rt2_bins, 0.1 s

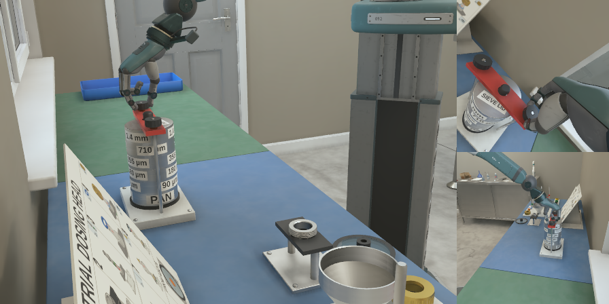R 643 -452 227, 0 0 -100, 78 -63 0, 13, tips 7 26 124, 20 63 125, 6 45 77. Base. Camera 1553 209 494, -85 -42 -33, -43 90 -4

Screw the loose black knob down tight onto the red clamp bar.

0 128 128 128 128 128 128 239 126 115 131 126 140 131 128 128 128 128 128 128
